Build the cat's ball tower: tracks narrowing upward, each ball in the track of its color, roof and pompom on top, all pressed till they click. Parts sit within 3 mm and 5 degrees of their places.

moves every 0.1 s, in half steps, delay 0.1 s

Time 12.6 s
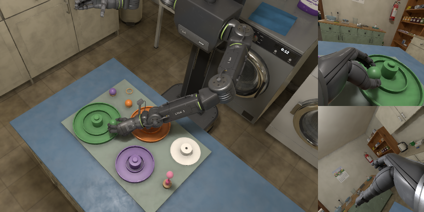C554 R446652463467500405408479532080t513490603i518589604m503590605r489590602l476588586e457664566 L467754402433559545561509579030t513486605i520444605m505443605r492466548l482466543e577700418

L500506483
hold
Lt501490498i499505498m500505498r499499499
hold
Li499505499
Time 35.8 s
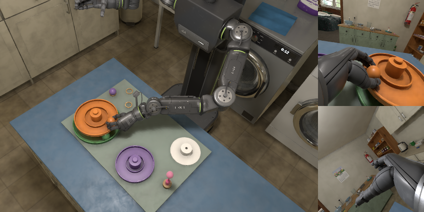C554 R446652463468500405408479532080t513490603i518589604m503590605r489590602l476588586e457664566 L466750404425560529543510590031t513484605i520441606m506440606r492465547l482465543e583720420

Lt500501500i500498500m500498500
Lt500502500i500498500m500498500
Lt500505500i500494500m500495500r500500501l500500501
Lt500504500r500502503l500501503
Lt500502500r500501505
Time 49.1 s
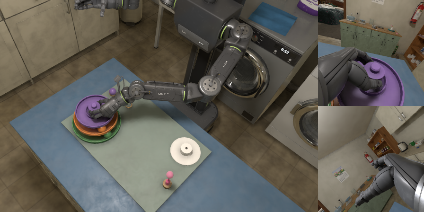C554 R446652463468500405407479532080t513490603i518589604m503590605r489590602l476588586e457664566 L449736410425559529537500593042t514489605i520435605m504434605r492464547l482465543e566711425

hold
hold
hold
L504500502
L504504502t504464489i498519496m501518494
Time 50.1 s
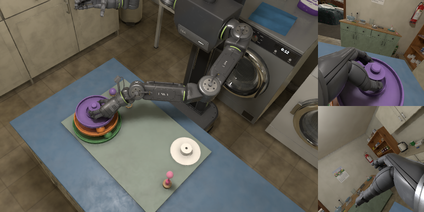C554 R446652463468500405407479532080t513490603i518589604m503590605r489590602l476588586e457664566 L449737411425559529537500593047t514493605i520433605m504433605r492464547l482465543e566712426

Lt500504499i500495500m500494500r500501501l500500501
Lt499506499i500493500m501493500l501502502
Lt499504500i500496500m501496500r500502505l500501503
Lt499500501i500499500m501500500r500501504
Lt499497501l500501505
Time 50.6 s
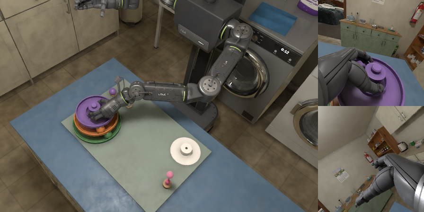C554 R446652463468500405407479532080t513490603i518589604m503590605r489590602l476588586e457664566 L449737410425559529537500593059t513498604i520426606m505426605r492466550l482467545e566712426

Lr500500502l501501504
Lt500498500
Lr500500502
Ll500500501
Lr500500502
L504496502t500504500i500496500m500496500e499492498
L512484499t500506500i500494500m500494500
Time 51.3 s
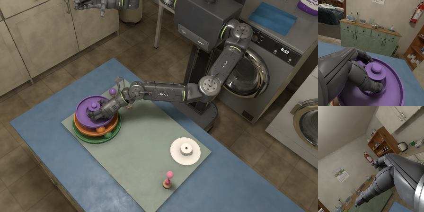C554 R446652463468500405407479532080t513490603i518589604m503590605r489590602l476588586e457664566 L449737410425559529537500593055t513495605i520427606m505427605r492466554l482468550e566712426

L524470495
L554456496498504501500
L581454504498508501500
L606466521497512502500
L612482540496516501500e607498461
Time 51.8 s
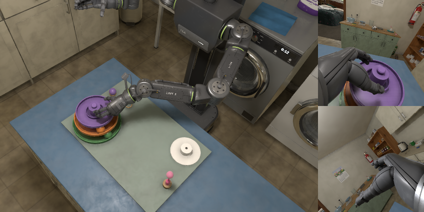C554 R446652463468500405407479532080t513490603i518589604m503590605r489590602l476588586e457664566 L458730410425559530539501592067t513500605i520421606m505421605r492466555l482468550e574709421

L602494570496518501500e593504473
L581502592496520501500t500499500i500502500m500503500e570508484
L551520609496520501500t500493500i500507500m500505500e538524498
L524542613496520501500t500491500i500504500e510536507
L498564607496520501500t500497500i500503500m500505500e483548517
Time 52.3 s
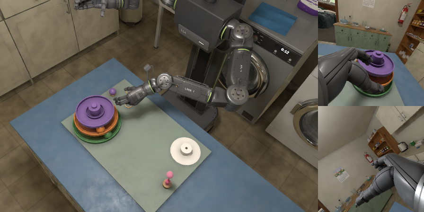C554 R446652463468500405407479532080t513490603i518589604m503590605r489590602l476588586e457664566 L476730427429559537550506587059t513497605i520425606m505425605r492466555l482468550e592711415

L480578596496520501500t500497500i500503500m500504500e469554525
L473582579494518502500i500504500e463550527
L472576564496516501500t500491499m500504499e464546528
L479558547496512501500t500500499i500501500m500501500
L486538532t500493499i500504499m500504499
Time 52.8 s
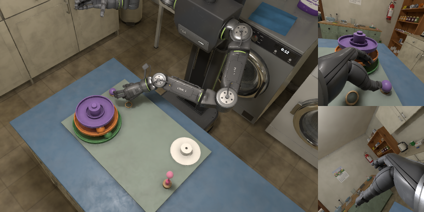C554 R446652463468500405407479532080t513490603i518589604m503590605r489590602l476588586e457664566 L471747446434561544561509579046t513489604i520429606m505431605r492466555l482468550e587722420

L494518516498504501500t500503500i500500499m500499500
L497508507i500499500
hold
hold
L503498500
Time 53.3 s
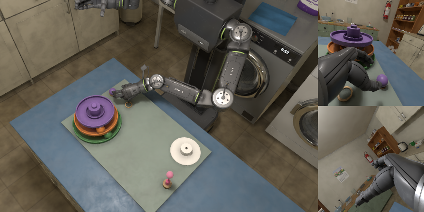C554 R446652463468500405407479532080t513490603i518589604m503590605r489590602l476588586e457664566 L470750448435561545563510577049t513491604i520429605m505430605r492466555l482468550e584725422

L501498502
L496506505
L490516510
L478530518
L472540523
L470542524
L475538520t500497500i500503500m500503500
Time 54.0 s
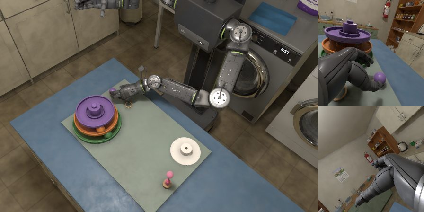C554 R446652463468500405408479532080t513490603i518589604m503590605r489590602l476588586e457664566 L466755451435561545563510577049t513491604i520429605m505430605r492466555l482468550e581729425

L482528516t500494500i500505500m500505500
L488520511
L495510506t500495500i500505500m500505500e487502507
Lt500496500i500505500m500505500
Lt500496500i500505500m500504500
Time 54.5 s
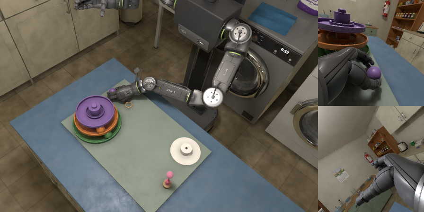C554 R446652463468500405407479532080t513490603i518589604m503590605r489590602l476588586e457664566 L462761454435561545563510577038t513486604i520435605m505435605r492466555l482468550e577733430

Lt500497500i500505500m500504500
Lt500501500i500505500m500499500
L502496499t500498500i500501500m500501500
L502484499500498500500t500491499i500502499m500503499r500500499l500500499
L506466498500496500500t501487498i500503499m500505499r500500497l501500498
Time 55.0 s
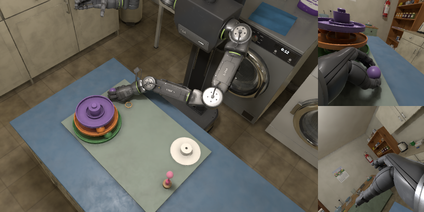C554 R446652463468500405407479532080t513490603i518589604m503590605r489590602l476588586e457664566 L462761454435561545563510577033t513485605i520440606m505438605r492466555l482468550e576732429

L516438491500494500500t501491498m500504499
L530414484500492500500t501491498i499505499m500505499r500500498l501500498e518458467
L546400472501492502500r500500498l500500498e531448458
L557398462501490502500t501489498i499506499m500506498r500500498l500500498
L559404448501490502500t501488498r500500498l500500498
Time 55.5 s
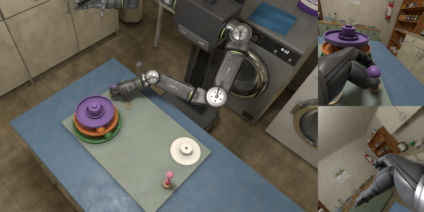C554 R446652463468500405407479532080t513490603i518589604m503590605r489590602l476588586e457664566 L465748451433561542559510580031t513482604i520440605m505439605r492466552l483467547e579726424

L558412437500490500500t501486497i499507499m500507498r499500498l500499498
L546430416500490500500r499500498
L532450401500488500500r500499498l500499498e547454474
L510472387501488502500e529462482
L489486385501488502500
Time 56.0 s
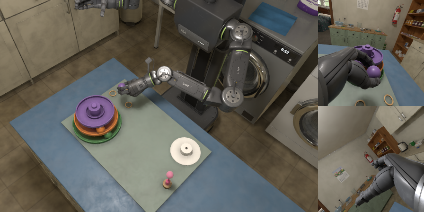C554 R446652463468500405407479532080t513490603i518589604m503590605r489590602l476588586e457664566 L476731436429560536552510585030t513482604i520440605m505439605r492466549l482466544e591716417

L461496393501490502500
L440498405500490500500r499499499l500499499
L434504422498490501500
L444510435498492501500e442490515
L464514452498494501500
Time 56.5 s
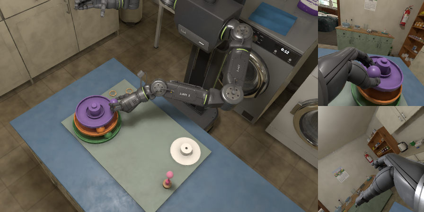C554 R446652463467500405408479532080t513490603i518589604m503590605r489590602l476588586e457664566 L468730413426560532546509589030t513482604i520440605m505439605r491465547l482465543e586711417

L484512467
L496510483
hold
hold
hold
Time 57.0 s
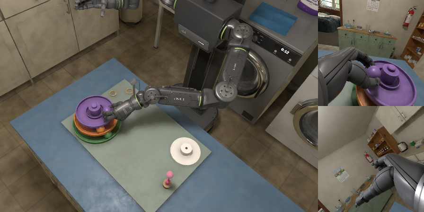C554 R446652463468500405408479532080t513490603i518589604m503590605r489590602l476588586e457664566 L463732406425560530543510590030t513482604i520440605m505439605r491464547l482465543e581711418

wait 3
L502500503
hold
hold
L501498502
hold
hold
L503506500
L503516500
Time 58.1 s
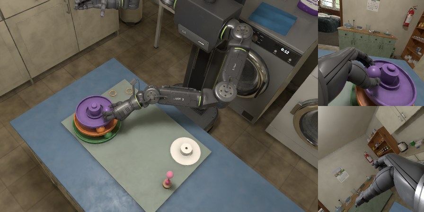C554 R446652463468500405407479532080t513490603i518589604m503590605r489590602l476588586e457664566 L462733406425560529543510590030t513482604i520440605m505439605r491464547l482465543e581711418

L503522500
L503522500
L503520500
L503518500
hold
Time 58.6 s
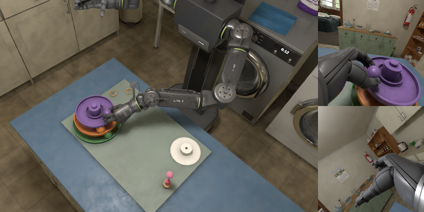C554 R446652463468500405407479532080t513490603i518589604m503590605r489590602l476588586e457664566 L463737406425560529543510590030t513482604i520440605m505439605r491464547l482465543e581713419

hold
hold
Lt500490498i500505499m500505499
Lt500497500i500502500m500502500
Lt500501500i500499500m500499500
Lt500501500i500499500m500499500
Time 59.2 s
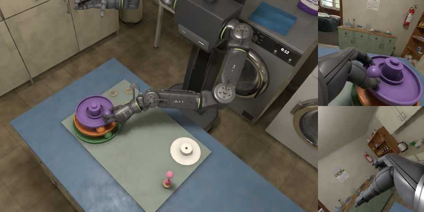C554 R446652463468500405407479532080t513490603i518589604m503590605r489590602l476588586e457664566 L463738406425560529543510590031t513483604i520440606m505439605r491464547l482465543e581714419

Lt500501500i500498500m500498500
Lt500502500i500497500m500498500
Lt500504500i500494500m500496500r500500501l500500501
Lr500502503l501502502
Li500497500r500501505l500501503
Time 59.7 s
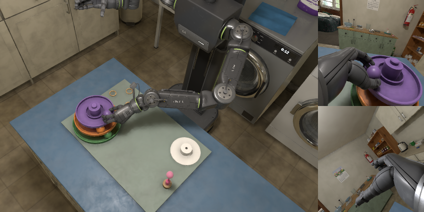C554 R446652463468500405407479532080t513490603i518589604m503590605r489590602l476588586e457664566 L463738406425560529543510590038t513486605i520436606m505435605r491464547l482465543e581714419

Lr500501503l501502503
Lr500500502l500501505
Lr500500502
hold
Lr500500502
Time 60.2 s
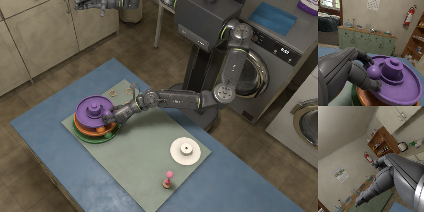C554 R446652463468500405407479532080t513490603i518589604m503590605r489590602l476588586e457664566 L463738406425560529543510590042t513488605i520433606m505433605r491466552l482468549e581714419

Lr500500502
hold
L503496500t500501500i500499500m500498500
L506484501r500500501
L515470497t500502500i500498500m500498500
L545464490500494500500t500508500i500493500m500493500
L578470481503486500500t500511500i500490500m500490500e568492478
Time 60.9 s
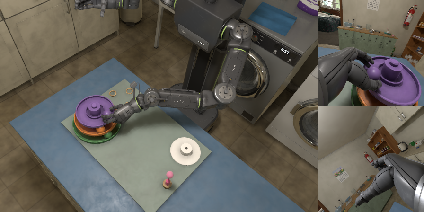C554 R446652463468500405407479532080t513490603i518589604m503590605r489590602l476588586e457664566 L463736406425560529543510590045t513489605i520432606m505432605r491466555l482468550e582713419

L606490476504478499500e591504479
L619508474504476499500e603512486
L623520473504476499500e606518493
L623524473504474499500e605514499
L623526473503474498500e604510504
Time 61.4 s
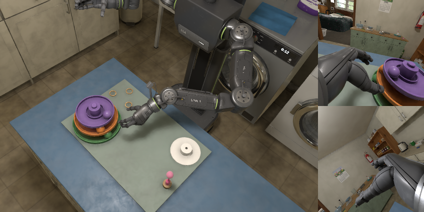C554 R446652463468500405407479532080t513490603i518589604m503590605r489590602l476588586e457664566 L484734400422559520530508595065t513500605i520422606m505422605r491466555l482468550e601714415

L623526473503474498500e602502508
L623528473503474498500e603498513
L623528473504474499500e600490517
L625528472504474499500
L623526473504474499500
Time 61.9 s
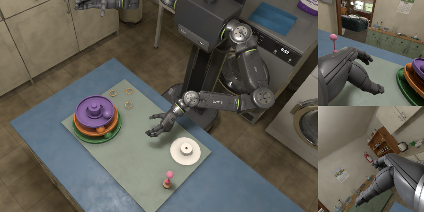C554 R446652463468500405407479532080t513490603i518589604m503590605r489590602l476588586e457664566 L510740394420560505510505599066t513500605i520422606m505422605r491466555l482468550e623715417

L623526473503474498500
L623526473503474498500
L623528473503474498500
L622526475504474499500
L613524476503476498500
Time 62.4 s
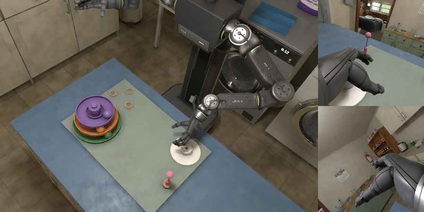C554 R446652462468500405407479532080t513490603i518589604m503590605r489590602l476588586e457664566 L537746387421560491491502600066t513500605i520422606m505422605r491466555l482468550e644709424

L598520479503480498500
L573516485503484498500
L549510490502490499500
L527504496
hold
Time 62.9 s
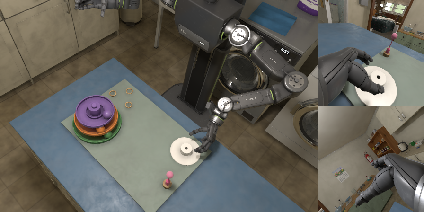C554 R446652462468500405408479532080t513490603i518589604m503590605r489590602l476588586e457664566 L557750383423561482477500597066t513500605i520422606m505422605r491466555l482468550e654701429

L504500502500498500500
hold
hold
L493506500
L484516499
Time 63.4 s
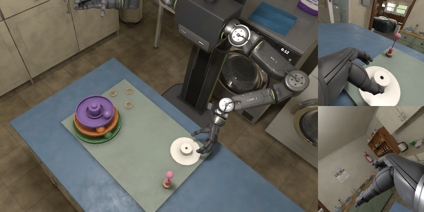C554 R446652462468500405408479532080t513490603i518589604m503590605r489590602l476588586e457664565 L558751382423561481475500597066t513500605i520422606m505422605r491466555l482468550e655700430

L475532496
L467542494t500497500i500501500m500503500
L467542494t500495500i500503500m500505500
L470536496t500495500i500503500m500505500
L479528498t500495500i500503500m500505500e475522489
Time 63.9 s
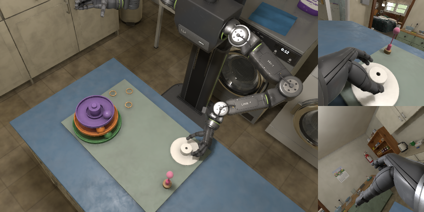C554 R446652462468500405408479532080t513490603i518589604m503590605r489590602l476588586e457664565 L553757381423561481475500597061t513498605i520423606m505424605r491466555l482468550e650707427

L484520499t500495500i500503500m500505500
Lt500495500i500503500m500505500
Lt500496500i500504500m500505500
Lt500496500m500505500
Lt500501500i500504500m500500499
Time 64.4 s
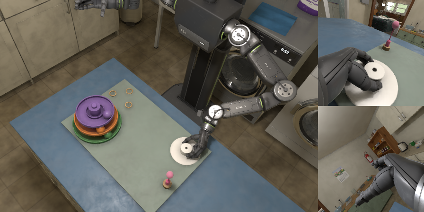C554 R446652462468500405408479532080t513490603i518589604m503590605r489590602l476588586e457664566 L549762380423561481475500597048t513491605i520429606m505431606r491466555l482468550e646711426

Li500504500m500499500
Li500504500
Li500505500
Lt500495500i500502500m500502500
Lt500485499i499505499m500507499r500500498l501499499
L501496502t501476496i499509498m500511497l501499498
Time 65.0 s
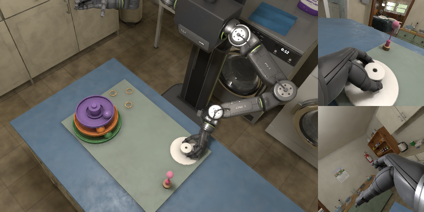C554 R446652462468500405408479532080t513490603i518589604m503590605r489590602l476588586e457664566 L549762380423561481475500597047t513492605i520433606m505432606r491466555l482468550e646711426

L501482502500502500500t502475495i499512498m500511497r500500497
L497464502500506500500t502475495i499514498m500513497l501500498
L482434506500510500500r500500498l500500498
L465408510500514500500r500500498l500500498
L448394517500518500500r500500498l500500498
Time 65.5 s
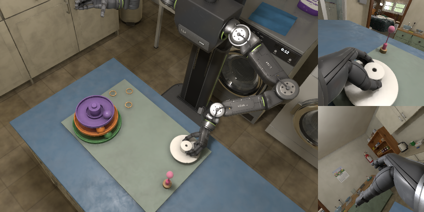C554 R446652462468500405408479532080t513490603i518589604m503590605r489590602l476588586e457664566 L548755381423561484479500598043t513489605i520434605m505433605r492466552l482467546e647708426

L436392521500520500500
L426396523498520501500r500500498l500499498
L420400525498520501500
L412410528500520500500e435500468
L404420531500520500500r500499498l500499499e421500465
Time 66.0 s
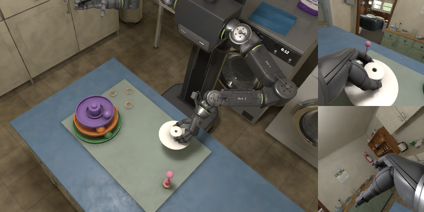C554 R446652462467500405408479532080t513490603i518589604m503590605r489590602l476588586e457664565 L532733385421561494493500600043t513490605i520434605m505433605r492466549l482466544e642706422

L396436533500520500500
L388450536498520501500
L382466538500520503500
L380480539500520503500
L380490539500518500500r500499499e389510489
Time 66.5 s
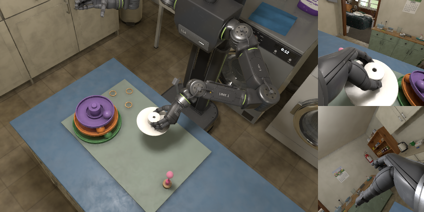C554 R446652462467500405408479532080t513490603i518589604m503590605r489590602l476588586e457664565 L508721392421561507508500600043t513490605i520434605m505433605r492465547l482465543e622708415

L379496540500518500500e386504495
L377498538500520500500e386504502
L377500538500520503500e387504510
L379498537500518503500e384500516
L380500539500516503500e389496523
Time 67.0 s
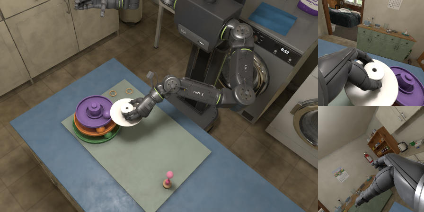C554 R446652463467500405408479532080t513490603i518589604m503590605r489590602l476588586e457664566 L481720401423561519523499597043t513490605i520434605m505433605r492464547l482465543e597709414

L380500539498516501500
L383502536498516501500
L396506533498514501500
L414510527498510501500
L438514520
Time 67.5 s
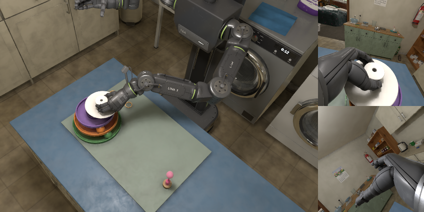C554 R446652463467500405408479532080t513490603i518589604m503590605r489590602l476588586e457664566 L456721409426561528536500593043t513490605i520434605m505433605r492464547l482465543e573707420

L462514512
L482512506
hold
hold
hold
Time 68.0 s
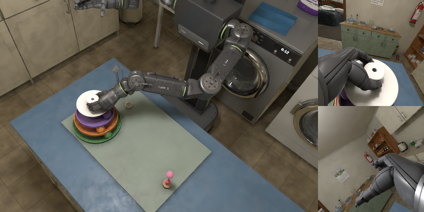C554 R446652463468500405407479532080t513490603i518589604m503590605r489590602l476588586e457664566 L448723411427561529537500593043t513490605i520434605m505433605r492464547l482465543e565708425

Lt503475494m499512497
hold
hold
L504498499
hold
hold
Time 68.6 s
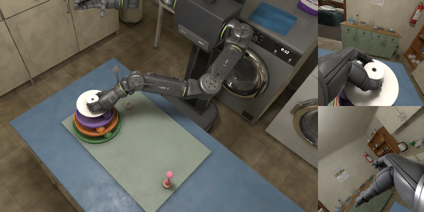C554 R446652463468500405407479532080t513490603i518589604m503590605r489590602l476588586e457664566 L448723411426561529536500593043t514489604i520434605m505433605r492464547l482465543e565708425

hold
L504504502499500498500
L505510504496500498500
L503514505
L502516503
L504516502t501475495e498502501
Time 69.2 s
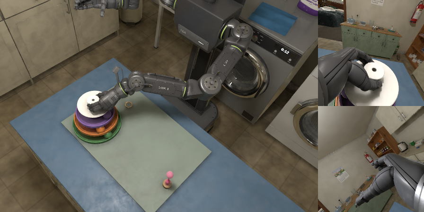C554 R446652463468500405407479532080t513490603i518589604m503590605r489590602l476588586e457664566 L449725411427562528536501593043t514489604i520434605m505433605r492464547l482465543e565708425

L503518500
L504516499
L503514500
L504508502
L504504502499500498500
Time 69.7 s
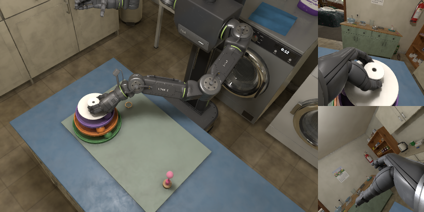C554 R446652463468500405407479532080t513490603i518589604m503590605r489590602l476588586e457664566 L449729411427562528537502593043t514489604i520434605m505433605r492464547l482465543e565709426

L503504500
Lt499476495m500512497
hold
Lt499471493i498516497m500514497
Lt501459485i498523494m500521493
L503504500t501457484i497524494
L501510502t502456483i497525493m500523493
L501516502
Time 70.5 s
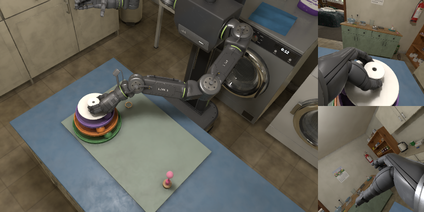C554 R446652463468500405407479532080t513490603i518589604m503590605r489590602l476588586e457664566 L449729411427563527536502593042t515488604i520434605m505433605r492464547l482465543e565709426

L500524503
L498528501
L497528502t502456482m498523492
hold
hold
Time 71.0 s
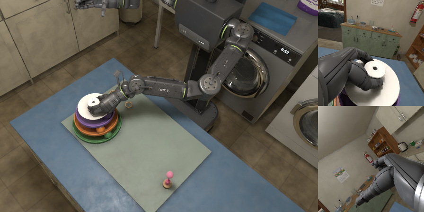C554 R447651463468499405408479532080t513490603i518589604m503590605r489590602l476588586e457664565 L449730411426562527536503593042t517488604i522434605m507433605r492464547l482465543e565711426

L498522501
L498516501
L501508502
L501500502
L503492500
L503486500
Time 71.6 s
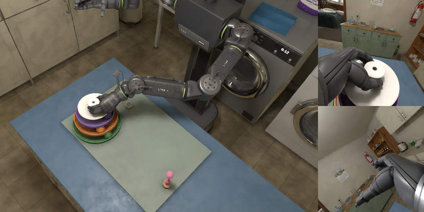C554 R446652463468500405407479532080t513490603i518589604m503590605r489590602l476588586e457664565 L449730411427563527537503593041t516488604i521434605m506433605r492464547l482465543e565710426

L503484500
hold
hold
hold
L507492503t507456482m499524492
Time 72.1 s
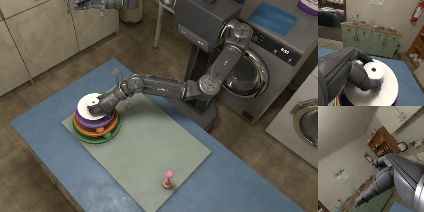C554 R446652462468500405407479532080t513490603i518589604m503590605r489590602l476588586e457664566 L448728411428563527536502593042t512488604i520434605m506433605r492464547l482465543e565709426

hold
hold
hold
hold
hold
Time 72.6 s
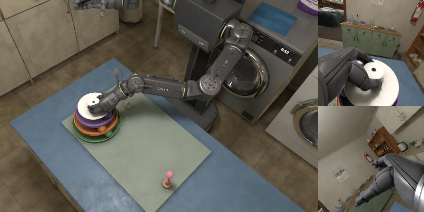C554 R446652463468500405407479532080t513490603i518589604m503590605r489590602l476588586e457664566 L449728411427563527537502593042t514488604i520434605m505433605r492464547l482465543e565709426

hold
hold
hold
Lt507456481
hold
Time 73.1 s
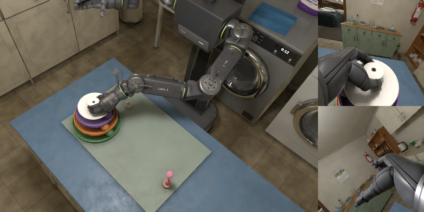C554 R446652463468500405407479532080t513490603i518589604m503590605r489590602l476588586e457664566 L449728411427563527537502593042t514488604i520434605m505433605r492464547l482465543e565709426

hold
hold
hold
hold
hold
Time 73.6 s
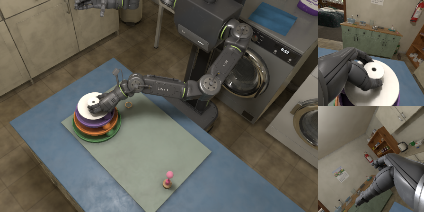C554 R446652463468500405407479532080t513490603i518589604m503590605r489590602l476588586e457664566 L449728411427563527537502593041t515488604i520434605m505433605r492464547l482465543e565709426

hold
hold
hold
hold
hold
